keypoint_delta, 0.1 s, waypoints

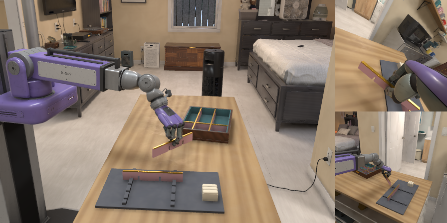R 26 514 1049, 0 100 -1, 73 0 -68, 1, tips 15 39 122, 23 56 121, 7 55 123, -8 29 64, -17 31 56. Base. Camera 618, 0 35 94, 100 0 0

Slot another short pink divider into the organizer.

R513500544502500496499500507t500508497i500498499m500495498r500500498l501500501 B500501500
